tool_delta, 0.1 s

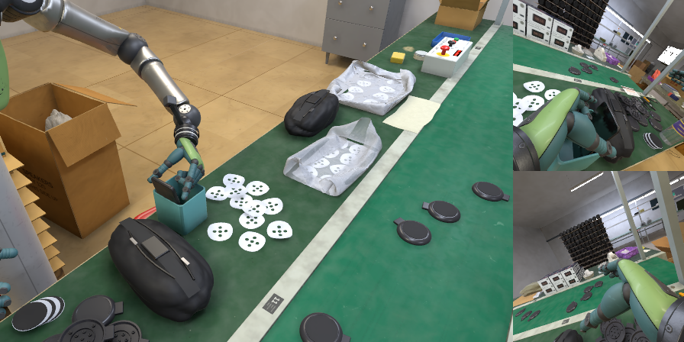R -338 435 346, 88 34 33, 44 -33 -84, 96, tips 15 -12 123, 21 106 124, 4 106 125, -13 107 122, -28 104 102. L -193 573 709, -51 44 -74, -81 3 58, 67, tips 15 9 124, 15 -102 125, 6 -44 74, -10 -40 66, -21 -39 59. Camera 701, 1 59 80, 100 -2 0

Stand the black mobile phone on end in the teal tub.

L504500490500500500499t500500500i500500500m500500500r500500499l500500500
